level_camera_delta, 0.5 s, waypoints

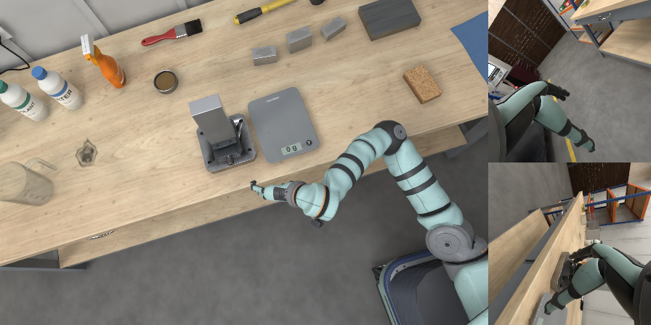R -65 1005 238, -11 84 54, -99 -9 -7, 81, tips 13 -10 103, 18 89 104, 3 90 105. L 138 967 -210, 0 100 0, 96 0 27, 81, tips 13 10 103, 18 -89 104, 3 -90 105. Camera 1105, -14 95 29, 99 14 0

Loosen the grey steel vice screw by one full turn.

R465504499506547541464t500522501i500478501m500477500 L500501500
